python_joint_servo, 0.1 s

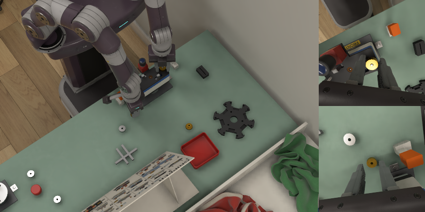R joints -20 32 32 98 0 18 -59, 396 -64 48, -1 -1 -100, -99 17 1, 33. L joints -16 3 51 105 0 21 -19, 341 111 110, 1 0 -100, 56 83 0, 29. Torso joints 684. Base. Camera 1168 -433 1833, -37 23 -90, 58 81 -3
right.servo_j([-0.358, 0.564, 0.555, 1.710, -0.008, 0.322, -1.033])
right.gripper.move(0.033)
left.servo_j([-0.271, 0.044, 0.886, 1.831, 0.004, 0.369, -0.328])
left.gripper.move(0.029)
torso.move(0.684)
base.move(0.000, 0.000, 0.000)

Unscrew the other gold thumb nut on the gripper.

left.servo_j([-0.274, 0.054, 0.878, 1.831, -0.004, 0.372, -0.860])
